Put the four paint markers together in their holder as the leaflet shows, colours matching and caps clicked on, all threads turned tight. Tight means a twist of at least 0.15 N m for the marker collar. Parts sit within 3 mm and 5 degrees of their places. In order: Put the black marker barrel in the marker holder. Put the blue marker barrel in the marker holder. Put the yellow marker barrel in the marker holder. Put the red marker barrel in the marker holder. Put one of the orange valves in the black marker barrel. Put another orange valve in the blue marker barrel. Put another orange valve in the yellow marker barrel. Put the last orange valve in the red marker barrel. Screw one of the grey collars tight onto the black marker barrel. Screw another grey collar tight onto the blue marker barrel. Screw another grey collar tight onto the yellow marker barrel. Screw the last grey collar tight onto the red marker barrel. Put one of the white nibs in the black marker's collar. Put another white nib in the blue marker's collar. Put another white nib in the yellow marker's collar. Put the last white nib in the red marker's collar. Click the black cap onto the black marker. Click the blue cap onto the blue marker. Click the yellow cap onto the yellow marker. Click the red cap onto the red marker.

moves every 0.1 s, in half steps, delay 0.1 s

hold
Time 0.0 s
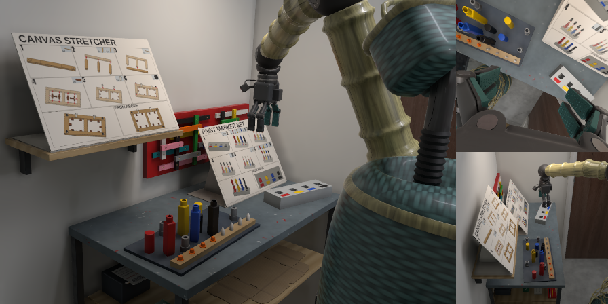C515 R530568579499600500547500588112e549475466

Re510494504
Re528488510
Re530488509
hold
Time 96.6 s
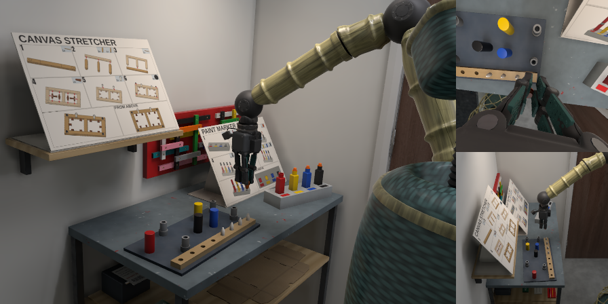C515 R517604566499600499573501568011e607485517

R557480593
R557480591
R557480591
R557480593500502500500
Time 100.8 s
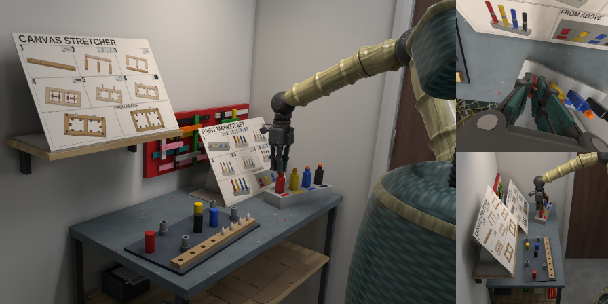C515 R550610616500600500575500566011e627500540

hold
hold
hold
hold
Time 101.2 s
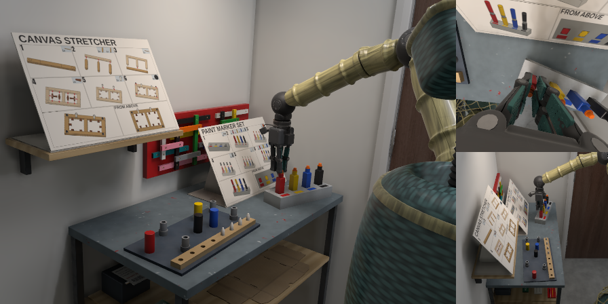C515 R550610616500600500575500566024e627500540

hold
R499498498
R498486496
R495476493
R480472478
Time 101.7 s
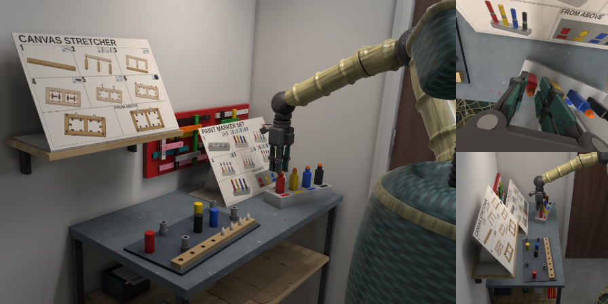C515 R550608616500600500575500566024e628499539

R463476457500498500500
R448492437
R439506424500498500512
R433518421500498500500e461486479
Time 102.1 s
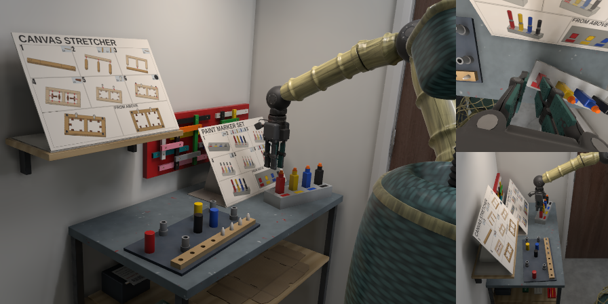C515 R541605606500600500574500567024e621495534

R435522421500496500500
R435524421
R435524421
R435526421498498501500
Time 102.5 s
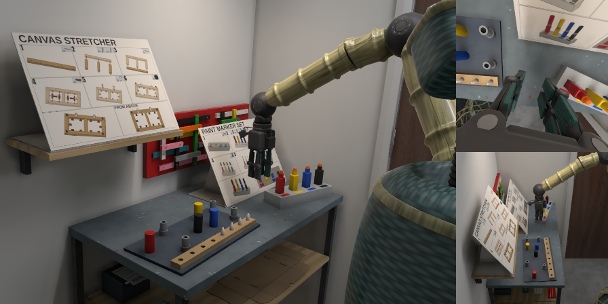C515 R527610589501600500573499568036e611492529

R437526424498496501500e454500482
R443530430e455502484
R450534441501498502500e453504487
R465540456
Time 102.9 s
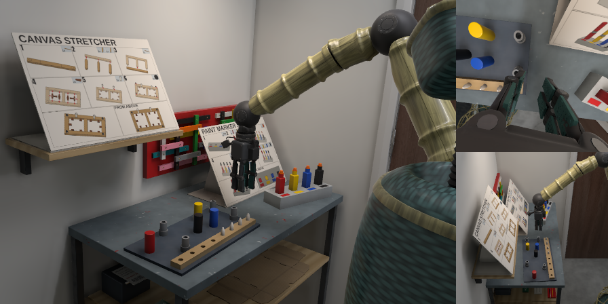C515 R513616573501600500572500570036e600492525

R481542475
R493534492
R499522498
hold
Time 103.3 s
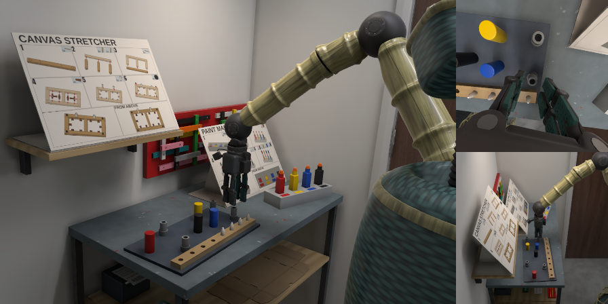C515 R509625569500600500571500570036e595495525

hold
hold
R500500500
hold
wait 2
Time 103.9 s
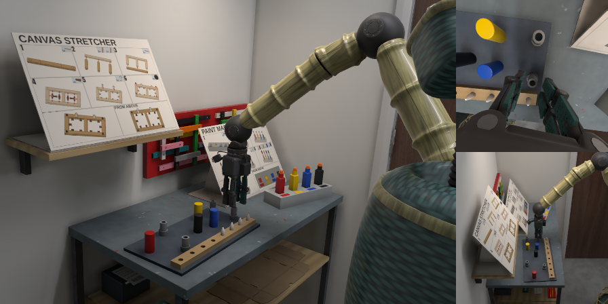C515 R509625569500600500571500570036e595495526

R500512500
R500526500
R500536500
R500538500
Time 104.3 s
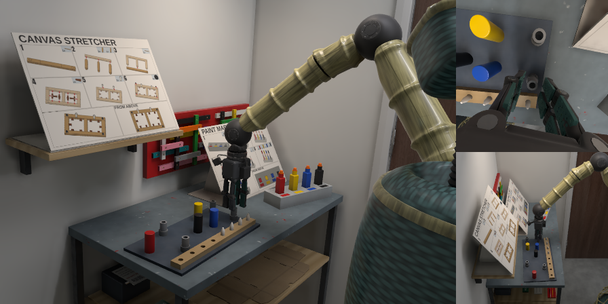C515 R509630569500600500571500570036e593497527

R502530499
R500518500
R499506498
hold
